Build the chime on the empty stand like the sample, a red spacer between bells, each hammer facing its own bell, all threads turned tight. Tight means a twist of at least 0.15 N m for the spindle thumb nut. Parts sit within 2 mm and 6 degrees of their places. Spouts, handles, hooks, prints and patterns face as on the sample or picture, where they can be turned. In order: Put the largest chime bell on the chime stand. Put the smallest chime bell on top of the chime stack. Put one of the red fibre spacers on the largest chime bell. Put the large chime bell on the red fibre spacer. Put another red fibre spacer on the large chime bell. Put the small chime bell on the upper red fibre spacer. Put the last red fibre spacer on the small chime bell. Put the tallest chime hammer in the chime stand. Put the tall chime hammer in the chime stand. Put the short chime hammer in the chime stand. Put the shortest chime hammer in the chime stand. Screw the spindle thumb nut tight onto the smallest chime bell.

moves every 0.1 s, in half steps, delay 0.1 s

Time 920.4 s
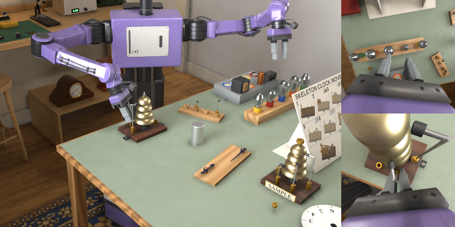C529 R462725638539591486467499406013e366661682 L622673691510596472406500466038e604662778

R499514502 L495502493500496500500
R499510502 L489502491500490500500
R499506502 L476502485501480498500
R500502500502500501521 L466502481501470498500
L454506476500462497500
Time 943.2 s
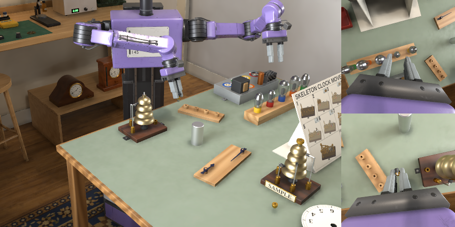C529 R510707657523591466417500444013e415642668 L616673682510591460403500476035e604667775

R472508484500550500500
R472510484500552500500
R473510485500552500500
R473512485500552500500
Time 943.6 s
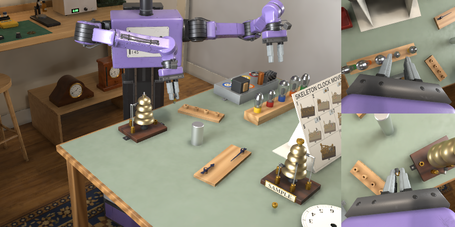C529 R506708654514591462406500465013e416641669 L616673682510591460403500476035e604667775

R476512485500552500500
R475514486499550502500
R475514486499550502500
R475514486500550500500
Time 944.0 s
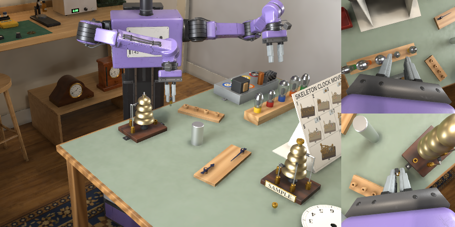C529 R502710651501591460400500497013e420641669 L616673682510591460403500476035e604667775

R475514486500552500500
R476516487500552500500
R477518490500552500500
R477518490500552500500
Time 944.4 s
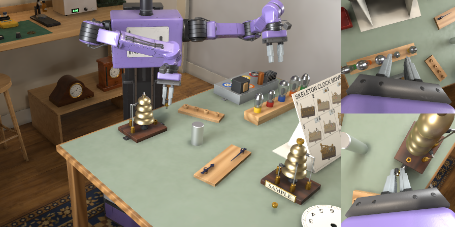C529 R498712650491592461402500521013e421642669 L616673682510591460403500476035e604667775

R477518490500552500500
R479518490500550500500
R479518490499550502500
R479518490499550502500
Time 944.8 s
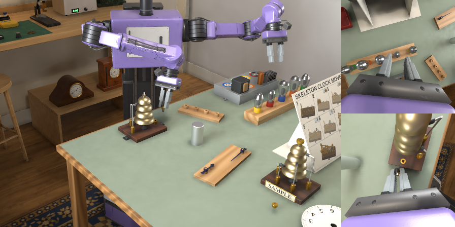C529 R494715648480592465414500551013e425644669 L616673682510591460403500476035e604667775

R480518493500546500500
R482516493500542500500
R485516495500532500500
R490516496500522500500
